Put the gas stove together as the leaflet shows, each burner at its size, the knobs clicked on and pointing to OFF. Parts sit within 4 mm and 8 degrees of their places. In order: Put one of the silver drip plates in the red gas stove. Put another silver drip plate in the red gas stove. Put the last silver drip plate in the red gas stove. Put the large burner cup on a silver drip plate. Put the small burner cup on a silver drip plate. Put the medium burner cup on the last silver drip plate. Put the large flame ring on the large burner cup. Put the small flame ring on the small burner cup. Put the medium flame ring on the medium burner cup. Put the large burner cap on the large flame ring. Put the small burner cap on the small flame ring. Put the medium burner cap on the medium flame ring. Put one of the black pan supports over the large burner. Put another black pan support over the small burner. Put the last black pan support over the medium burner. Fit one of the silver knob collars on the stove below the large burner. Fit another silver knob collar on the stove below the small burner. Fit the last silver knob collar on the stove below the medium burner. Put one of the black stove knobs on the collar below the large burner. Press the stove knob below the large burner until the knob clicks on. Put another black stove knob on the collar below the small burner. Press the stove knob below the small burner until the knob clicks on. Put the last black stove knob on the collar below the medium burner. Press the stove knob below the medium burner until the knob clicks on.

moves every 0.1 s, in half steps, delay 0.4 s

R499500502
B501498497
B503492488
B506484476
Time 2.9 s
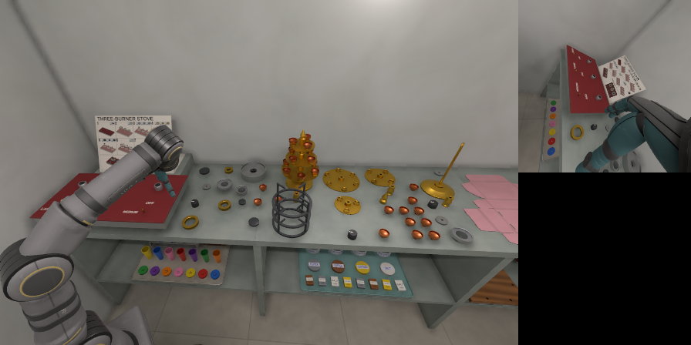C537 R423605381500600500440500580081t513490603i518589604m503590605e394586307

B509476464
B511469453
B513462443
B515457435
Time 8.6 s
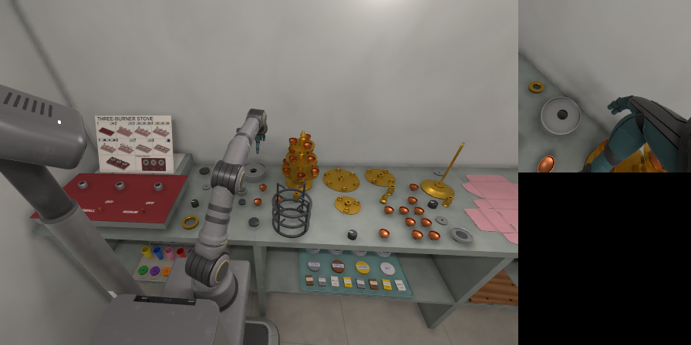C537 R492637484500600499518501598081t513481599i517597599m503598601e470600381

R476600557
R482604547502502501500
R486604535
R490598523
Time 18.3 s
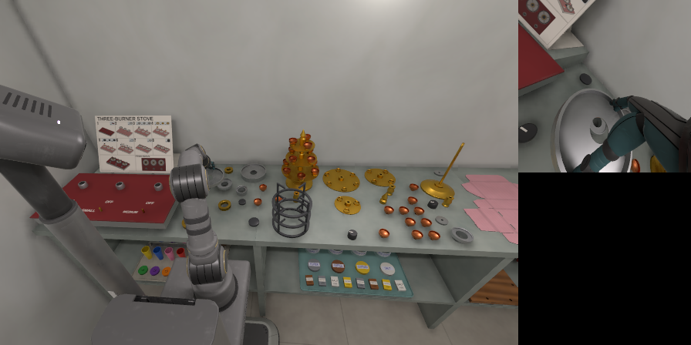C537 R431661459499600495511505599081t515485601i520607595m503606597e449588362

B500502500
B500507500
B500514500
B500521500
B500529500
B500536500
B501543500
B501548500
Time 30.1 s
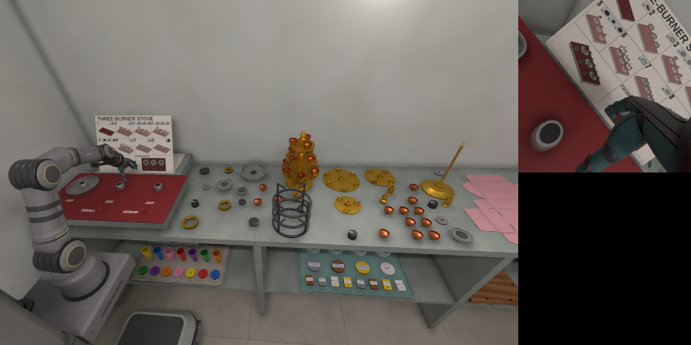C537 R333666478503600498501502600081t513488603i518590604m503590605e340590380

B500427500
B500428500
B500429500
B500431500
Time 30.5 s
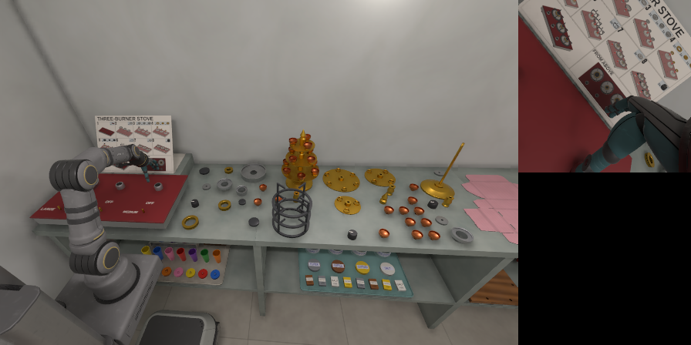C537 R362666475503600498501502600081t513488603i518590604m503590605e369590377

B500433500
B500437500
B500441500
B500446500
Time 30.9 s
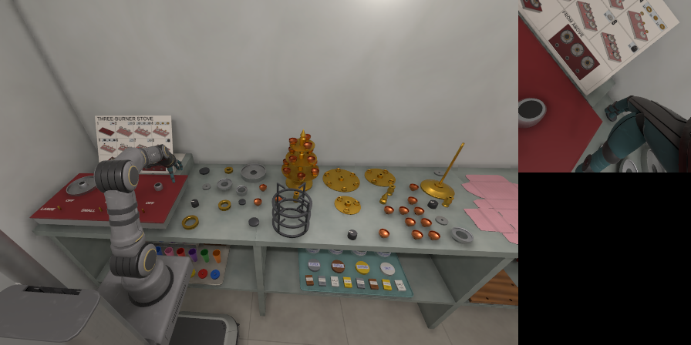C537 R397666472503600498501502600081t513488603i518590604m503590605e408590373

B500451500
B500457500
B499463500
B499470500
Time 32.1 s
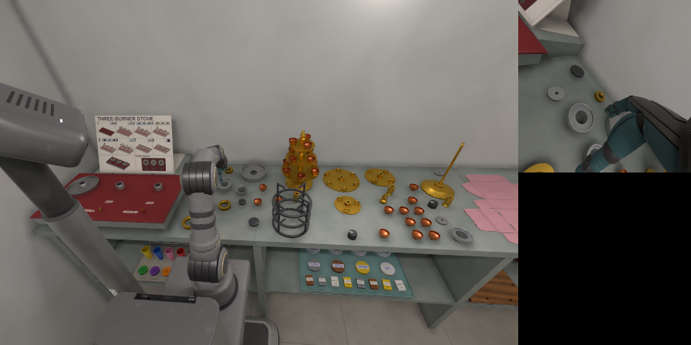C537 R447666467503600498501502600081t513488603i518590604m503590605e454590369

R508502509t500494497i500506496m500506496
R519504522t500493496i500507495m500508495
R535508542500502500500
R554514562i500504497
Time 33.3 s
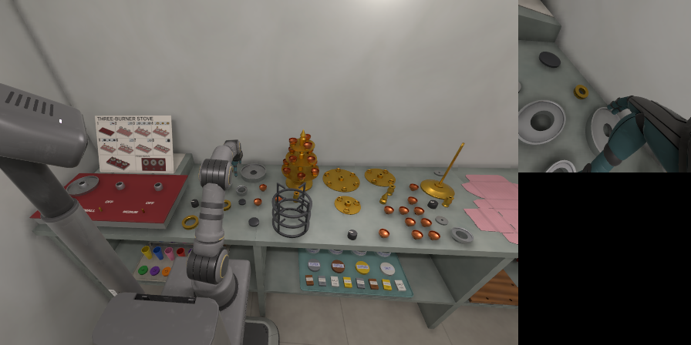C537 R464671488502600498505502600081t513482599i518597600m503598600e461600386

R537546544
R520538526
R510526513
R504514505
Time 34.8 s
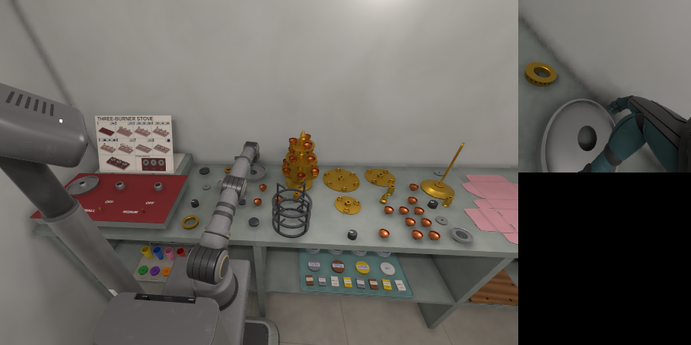C537 R481686509500600500509500600081t513482599i518597600m503598600e468632406

R502522501497502500500
R500534503
R500538503
R500532500
R501522498
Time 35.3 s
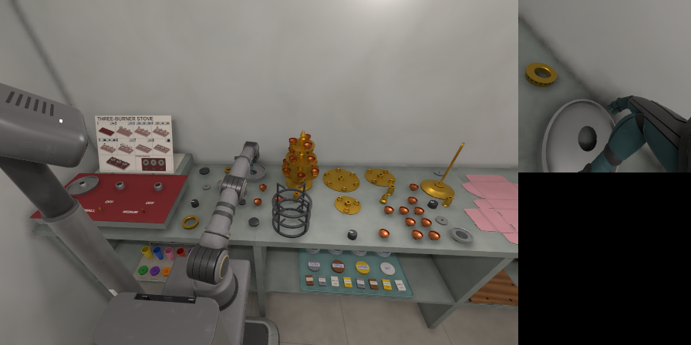C537 R481686509500600500509500600081t513482599i518597600m503598600e468632406

hold
hold
Rm500499501
R500502500
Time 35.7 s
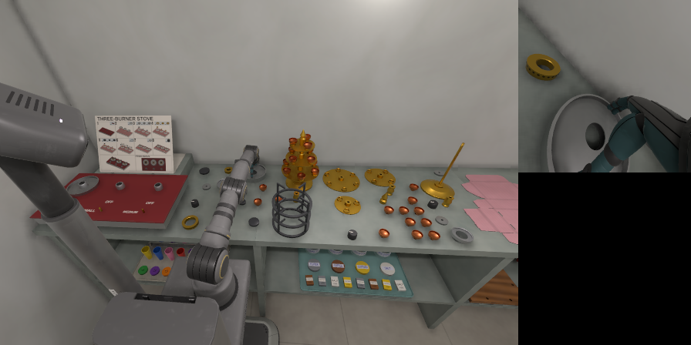C537 R481692509500600499509502600081t513482599i518597600m503598600e468636407

hold
Rt502498500i501500501m500507498
Ri503508496m500508497
Rt502497500m501508497
Rt501497499i502507496m501508496
Rt501494497i501507495m501508496
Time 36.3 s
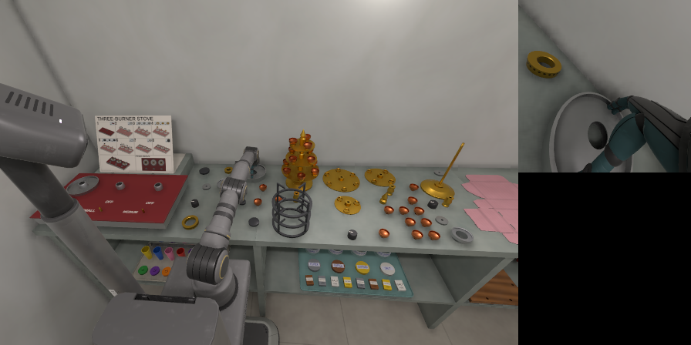C537 R481693509500600499509501600081t513482599i518597600m503598600e468636407

Rt501493496i500507495m500508496
Rt501491495m499508496
Ri499507495m498508496
Ri499507495
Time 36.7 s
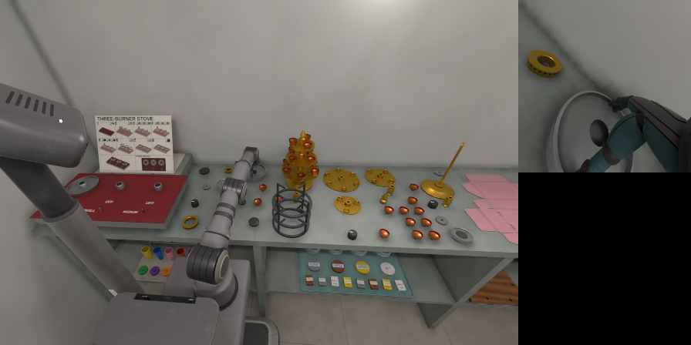C537 R481694509500600499509501600081t514482600i520603597m504604599e468636407

Rm498508495
hold
hold
R502492501
R500482500
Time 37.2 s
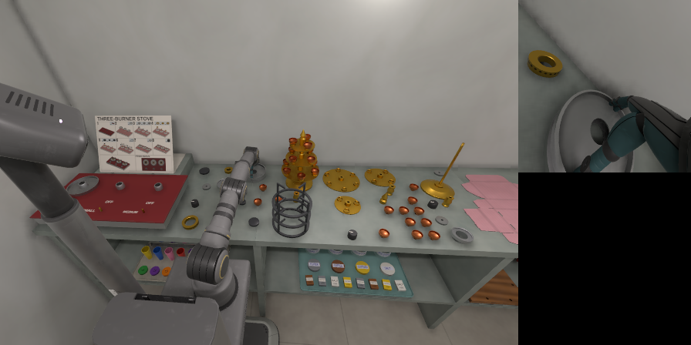C537 R481694509500600498509502600081t515484601i520605596m503606598e468636407

R496464495
R490450487
R480442477
R467440464
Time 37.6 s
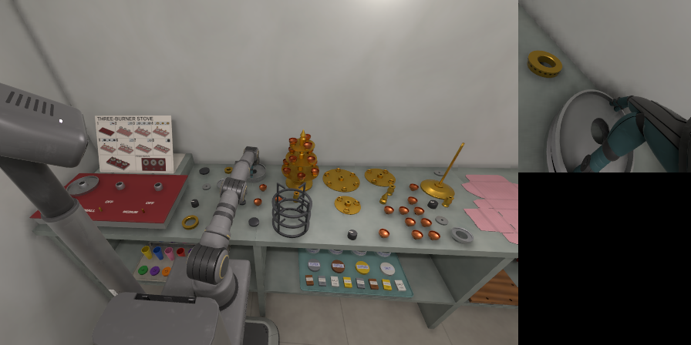C537 R481693509500600498509502600081t515485601i519606595m503607596e468636407

R452442448497500500500
R440444434
R429448422
R421452416
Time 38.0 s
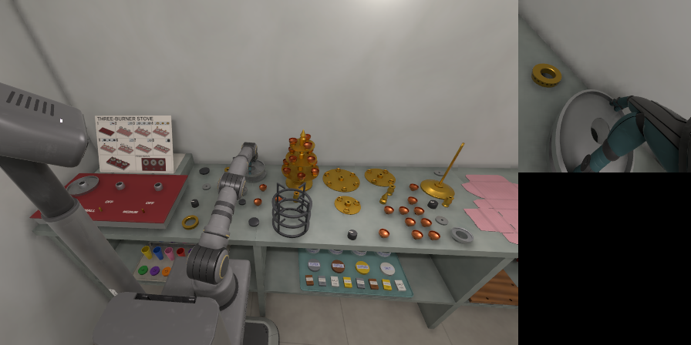C537 R479685507500600499509501600081t515485602i519606595m503607596e468629405

R416456412497500500500
R414462408
R413466410
R416470410496500502500
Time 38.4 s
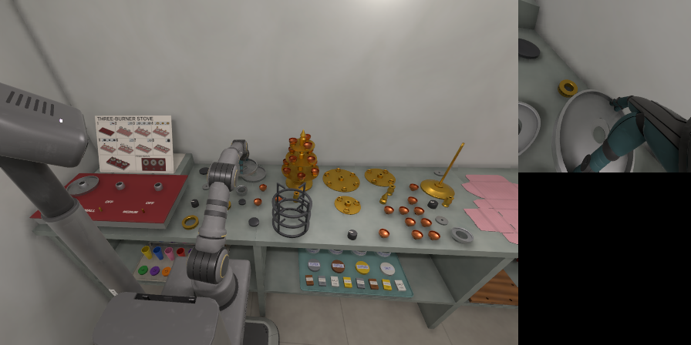C537 R466675493500600498510502600081t515485602i519606595m503607596e461606392

R419472415
R426476423
R437480434
R447484447
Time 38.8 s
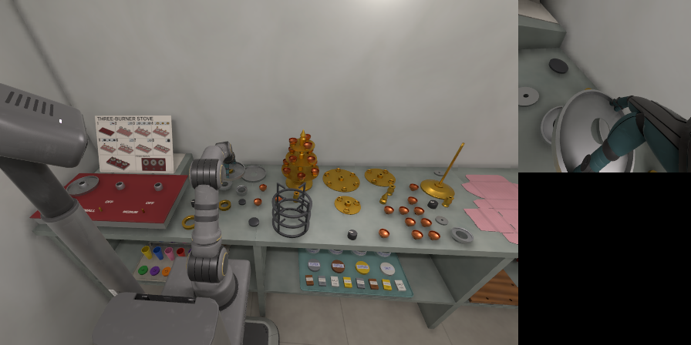C537 R452669478500600497510503599081t515485602i519606595m503607596e455596381

R462488461497500500500
R474490472
R485494483
R492496491
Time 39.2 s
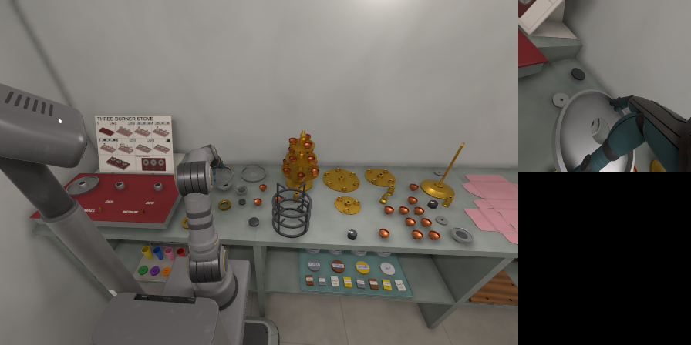C537 R439665465499600496510504599081t515485602i519606595m503607596e451590369

hold
hold
hold
hold
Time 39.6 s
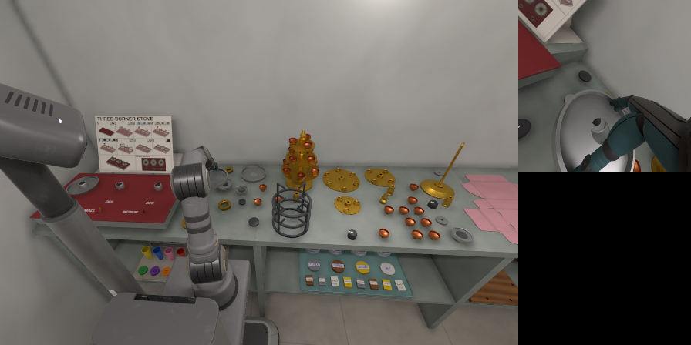C537 R435664460499600495510505599081t515485602i519606595m503607596e450588364

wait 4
B500502500
B500509500
R502500501 B500518500
B500528500
B500537500
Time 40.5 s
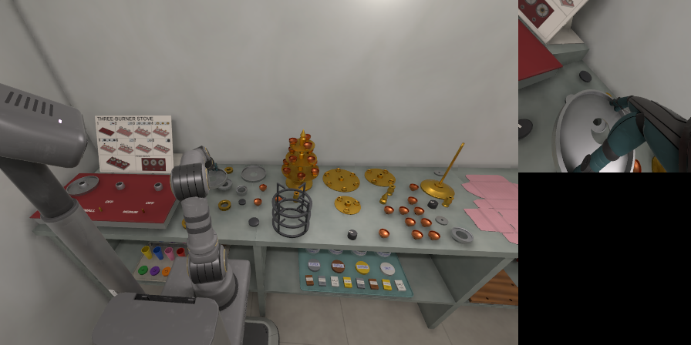C537 R434664460499600495510505599081t515485602i519606595m503607596e449588364

B500546500
B500553500
B500559500
B500563500
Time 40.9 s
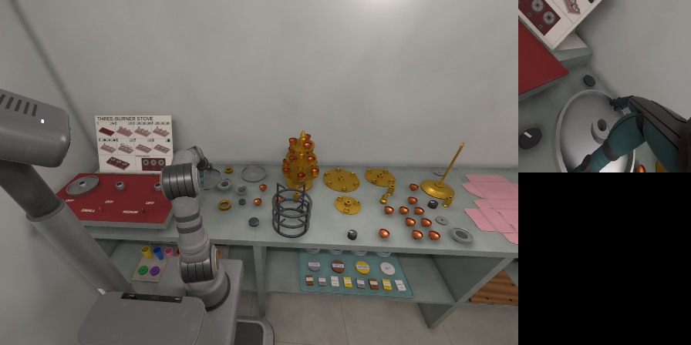C537 R426664460499600495510505599081t515485602i519606595m503607596e443588364

B500567500
B500569500
B500569500
B500568500
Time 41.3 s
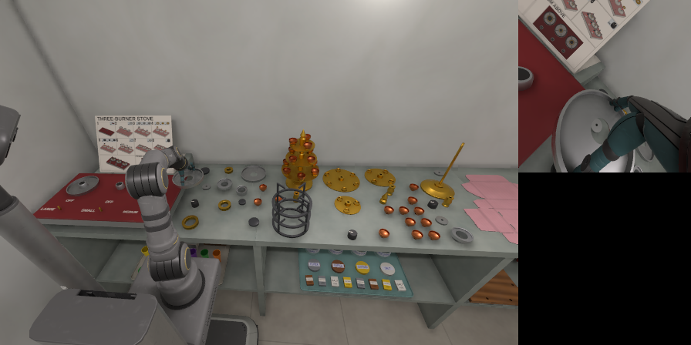C537 R402664463499600495510505599081t515485602i519606595m503607596e421588366

B500567500
B500563500
B500558500
B500552500
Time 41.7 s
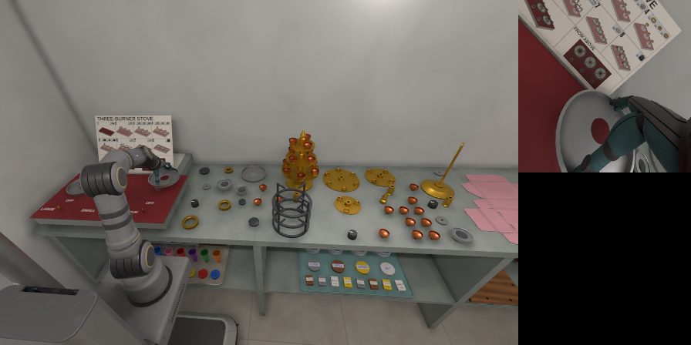C537 R369664466499600495510505599081t515485602i519606595m503607596e384588370

B500545500
B500536500
B500527500
B500518500
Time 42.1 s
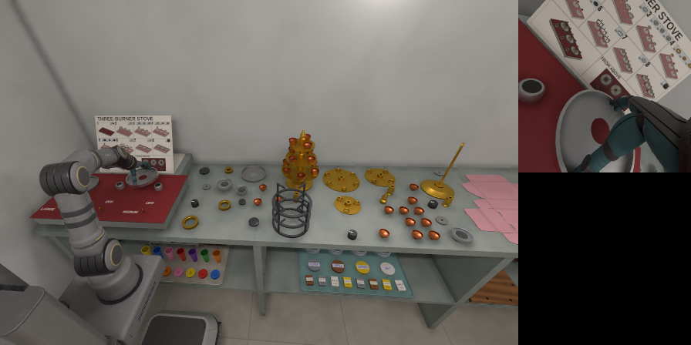C537 R343664468499600495510505599081t515485602i519606595m503607596e359588372

B500509500
hold
hold
hold
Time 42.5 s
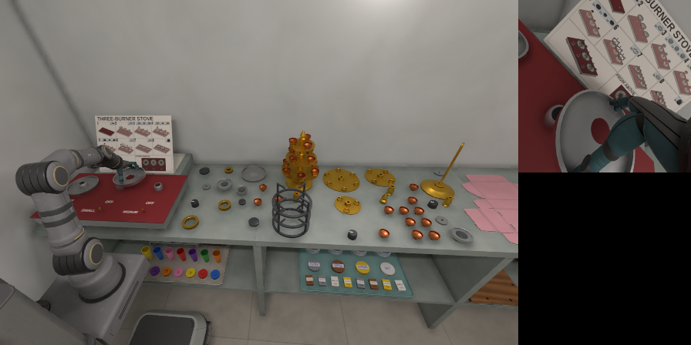C537 R332664469499600495510505599081t515485602i519606595m503607596e348588373

hold
hold
hold
R493498500
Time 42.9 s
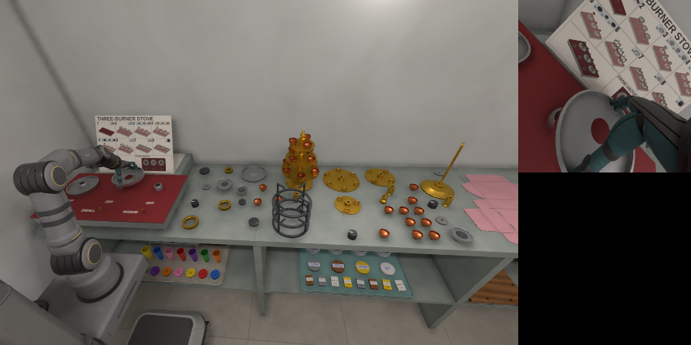C537 R331664469499600495510505599081t515485602i519606595m503607596e346588373

R483500499
R462502496
R448504495
R439510494501500498500
R439518494
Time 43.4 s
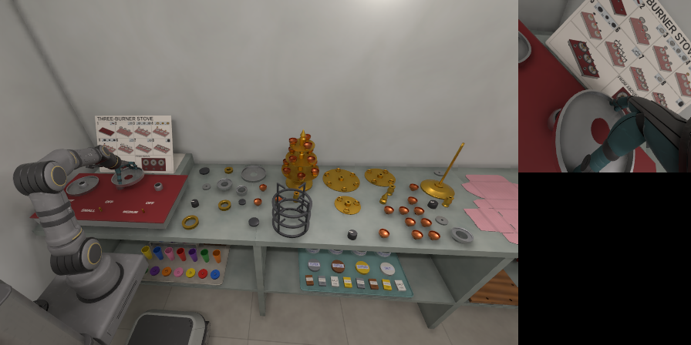C537 R330664469499600495510505599081t515485602i519606595m503607596e346588373

R455524496
R474526498502498501500
R493520500
R500510500
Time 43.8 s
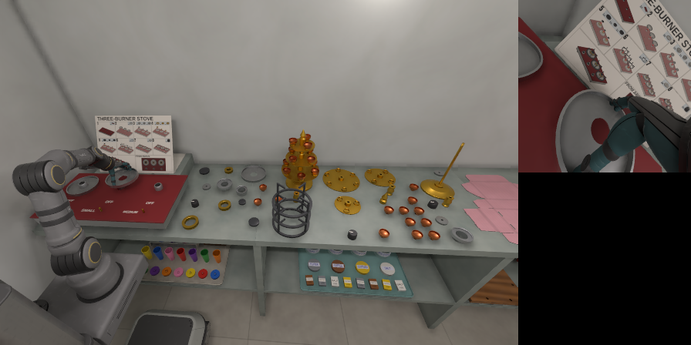C537 R321666468500600495510505599081t515485602i519606595m503607596e343589375

hold
hold
hold
R503502500
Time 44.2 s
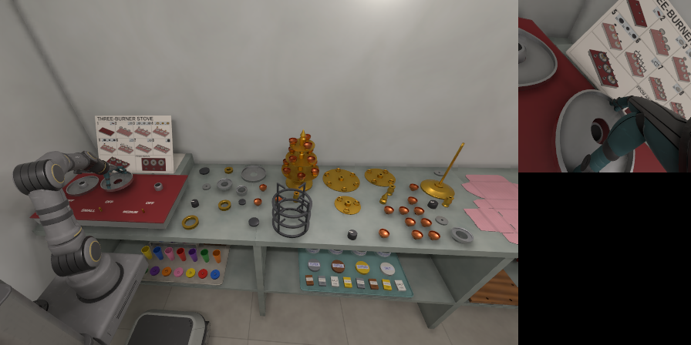C537 R316670468499600496509504600081t515485602i519606595m503607596e342589376

R503506500
R503510500498500499500
R501510498
R500510500
R500510500
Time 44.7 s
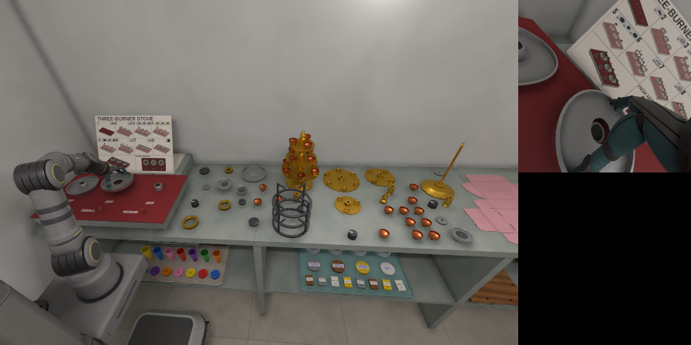C537 R316670468499600496509504600081t515485602i519606595m503607596e342589377

R502510501
R503510500
R503510500
R503512500
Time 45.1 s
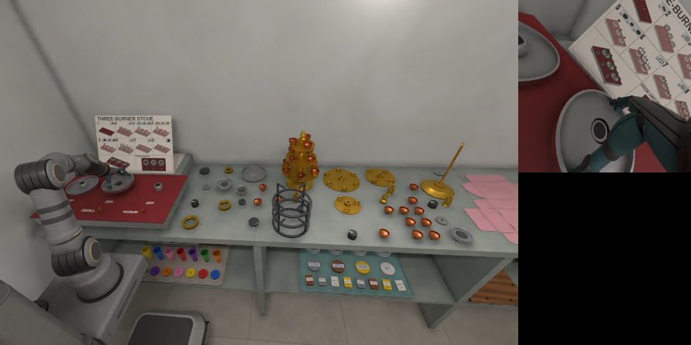C537 R316672468500600495509505600081t515485602i519606595m503607596e341590377

R502512501
R502512501
R502510501
R502510501
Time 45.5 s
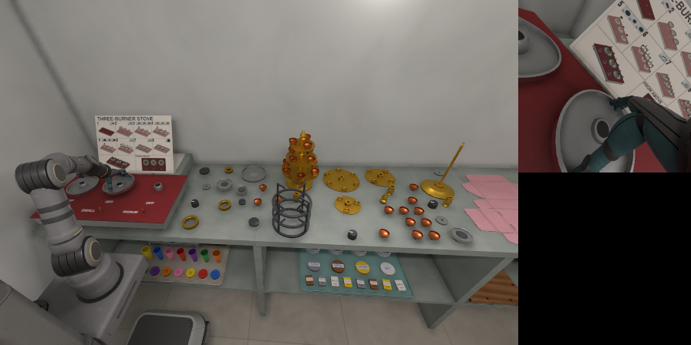C537 R316675468500600495509505600081t515485602i519606595m503607596e341590378

R503508500
R501508498
hold
R500502500
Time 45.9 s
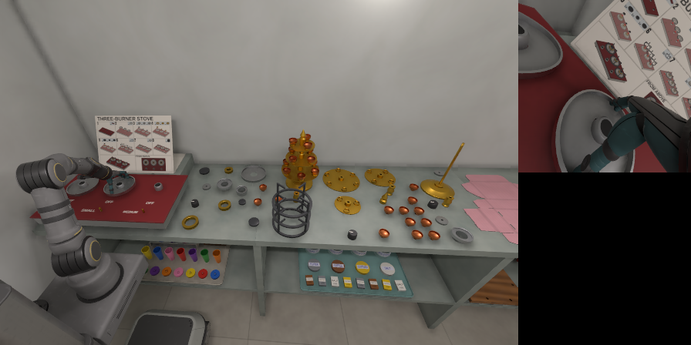C537 R316677468500600495509505599081t515485602i519606595m503607596e340591379

hold
hold
Rt498504501i499483509m501490505
Rm501484508
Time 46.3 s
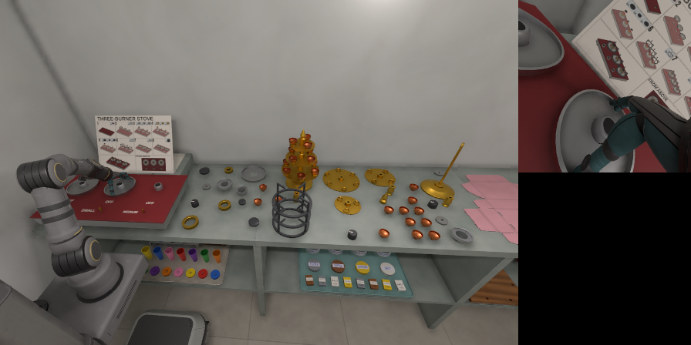C537 R316678468500600496509504600081t515485602i519607595m503607596e340591380

Rt498507502m501495501
R503506500t499513504i499487505m500495500
Rt500517504i499486504m500495499
R501506498t500516504m500496501
Ri500487504
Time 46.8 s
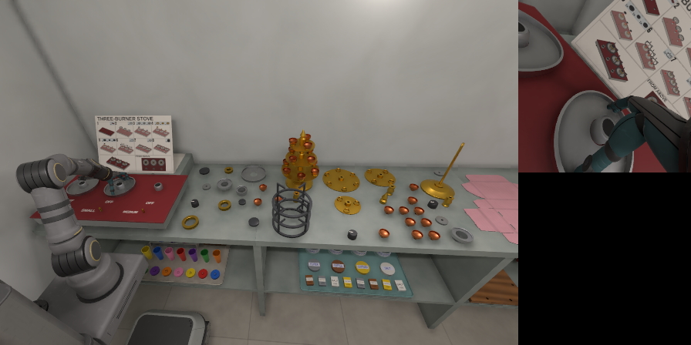C537 R316678468500600496509504600081t513487602i518595602m503601600e340591380

R503508500i500489503
R503508502i500489503m500498501
R502508504t501503500i500491502
R502506504t501500500i500493502m500498502
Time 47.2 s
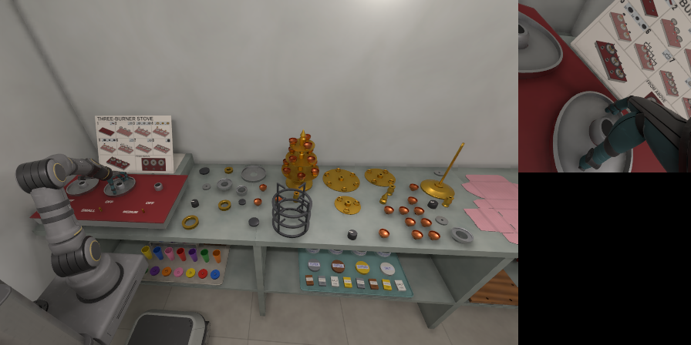C537 R316677468500600497509503600080t512500606i518590604m503596599e340591380

R502504504t500496499i500496501m500499501
R503498502t500493499i500499501m500500501
R502488501t500492498
R510474503t500493499i500501500
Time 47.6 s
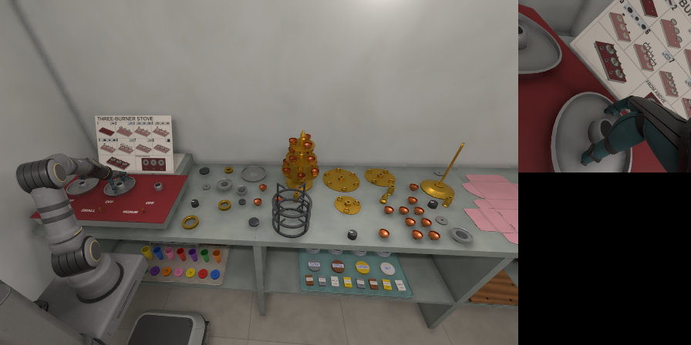C537 R316677469500600497509503600074t512504607i518587605m503594601e340591380

R525460504t500491497i500504498m500496503
R551456509500502500500
R582458515500504500500
R604466519502506501500
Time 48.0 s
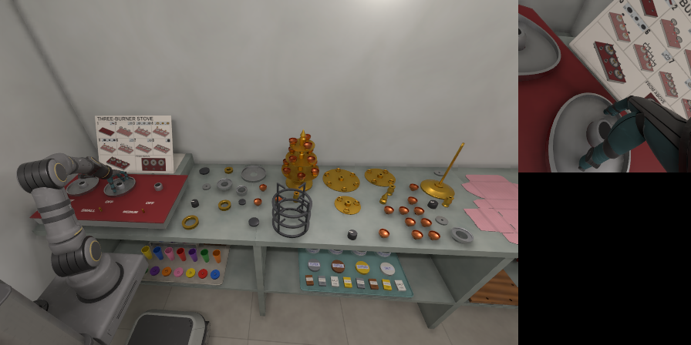C537 R316676469500600496509504600080t512497605i518586605m503594602e340591380

R617474522502506501500
R613480521500506500500
R602486518500504500500
R582492515500504500500
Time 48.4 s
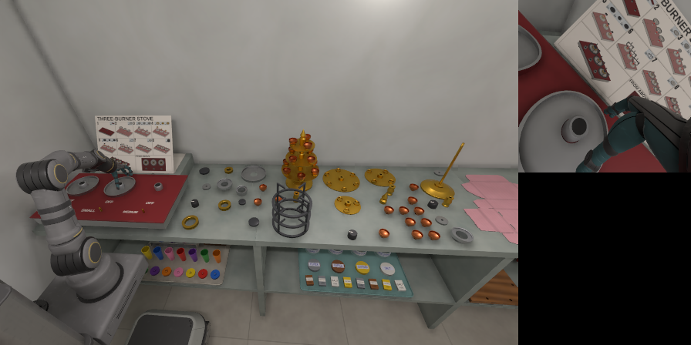C537 R326669471500600496510504599081t512489603i518586605m503590604e343589377

R561494512
R540496508
R525498504
hold
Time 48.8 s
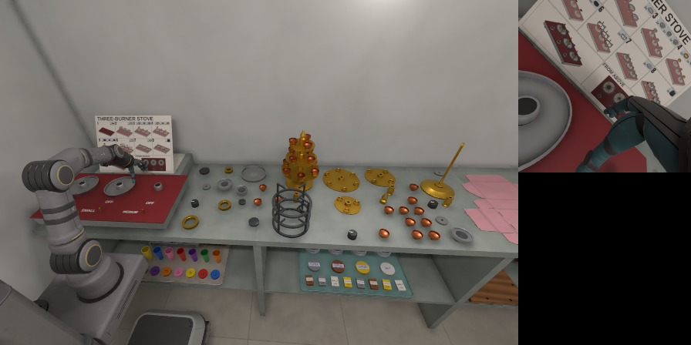C537 R345665474499600496513504599081t512489603i518586605m503590605e348589377

hold
hold
hold
B500495500
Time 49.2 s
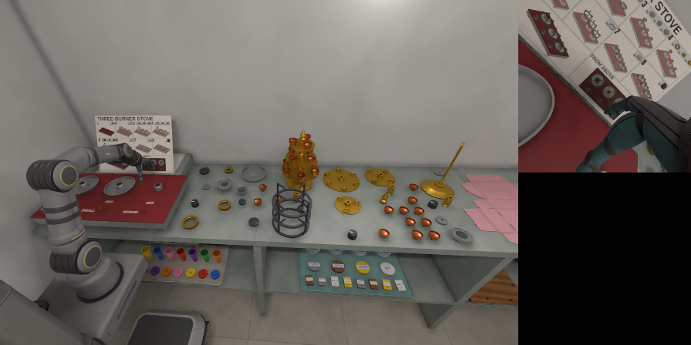C537 R352665476499600496514504599081t512489603i518586605m503590605e350589378

B500485500
B501474500
B501464500
B501455500
B501447500
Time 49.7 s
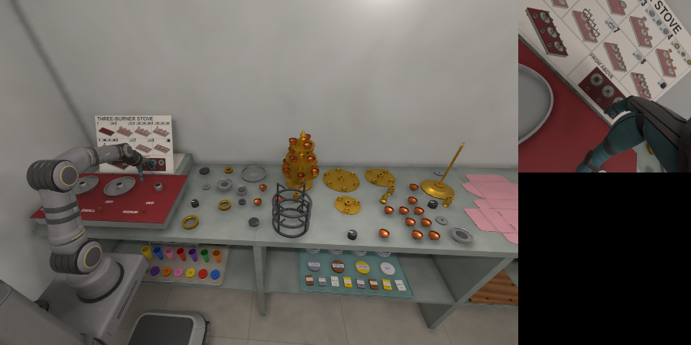C537 R353665476500600496514504599081t512489603i518587605m503590605e351589378

B502441500
B502437500
B501434500
B501432500
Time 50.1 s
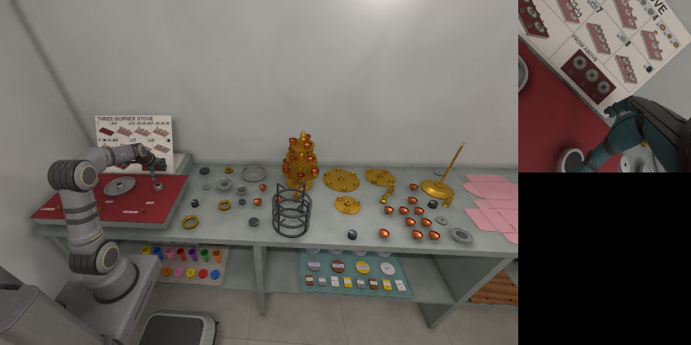C537 R370665474499600496514504599081t512489603i518587605m503590605e365589377

B502432500
B502435500
B501439500
B501445500
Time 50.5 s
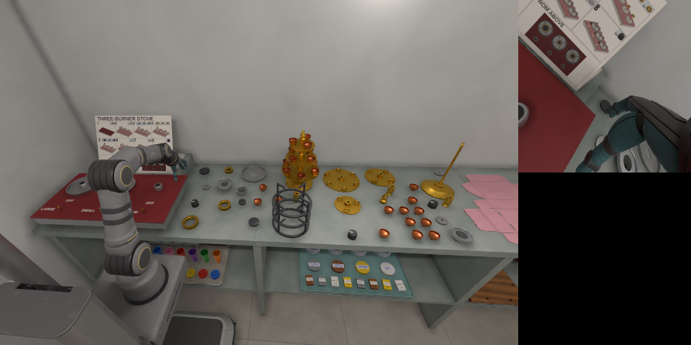C537 R398665473499600496514504599081t512489603i518587605m503590605e392589375

B501451500
B501459500
B501469500
B501480500
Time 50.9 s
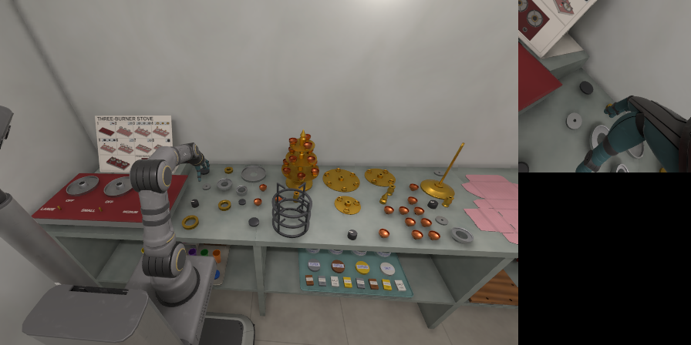C537 R425665471499600496514504599081t512489603i518587605m503590605e420589373

B500490500
hold
hold
hold
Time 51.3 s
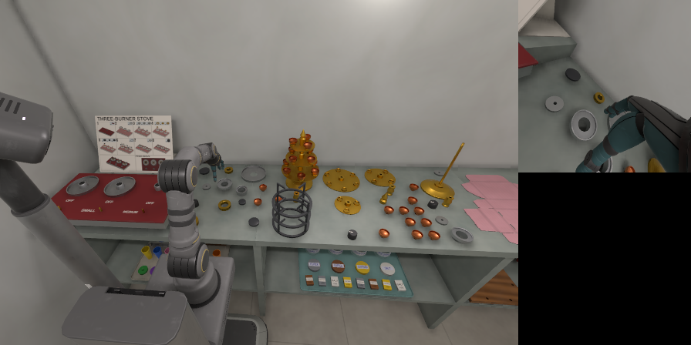C537 R443665469499600496514504599081t512489603i518587605m503590605e440589372

hold
R510502507t500500501i500501500
R518504516t500495498i500507497m500505498
R533510533t500492496i500509495m500508496
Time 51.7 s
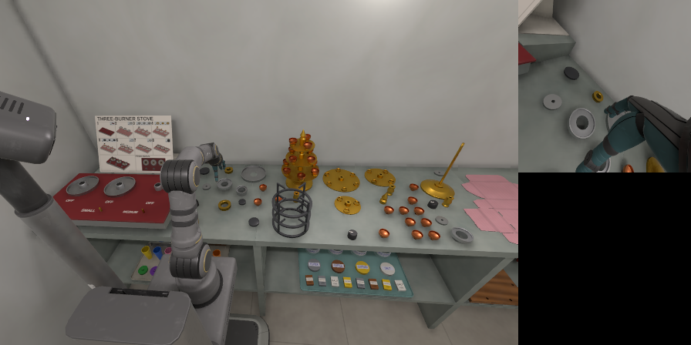C537 R443665469499600496514504599081t512489603i518588605m503590605e441589371

R548514549500502500500
R564520564500504500500
R575524576503504500500
R582528581503504500500
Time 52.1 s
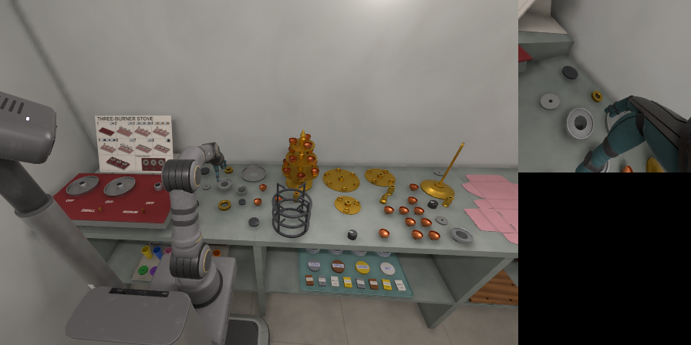C537 R445665471499600496514504599081t512487602i518591603m503592604e441590373

R581530582503506500500
R581534582
R580540579503506500500
R577546577
